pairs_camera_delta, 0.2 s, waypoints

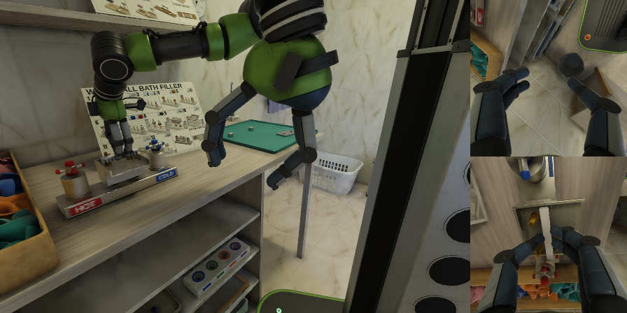R -299 -11 583, 1 93 38, 73 25 -63, 8, tips 0 -14 145, 12 10 146, -12 11 146. L 15 10 281, -34 84 42, 91 40 -6, 60, tips 0 39 145, 12 -38 146, -12 -38 146. Base. Camera 314, -2 -93 -36

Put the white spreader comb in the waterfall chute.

R: position x=+0 y=+11 z=+4 rotation rx=+4.7 ry=-1.6 rz=+5.1 grip=-8 thumb thumb_x=+0 thumb_y=+8 thumb_z=-4 index index_x=+0 index_y=-6 index_z=-2 middle middle_x=+0 middle_y=-6 middle_z=-2 | L: position x=+0 y=+0 z=+1 rotation rx=-0.1 ry=+0.0 rz=+0.0 grip=+1 thumb thumb_x=+0 thumb_y=+0 thumb_z=+0 index index_x=+0 index_y=-1 index_z=+0 middle middle_x=+0 middle_y=-1 middle_z=+0 | base forward=+0 left=+0 turn_left=+0.0
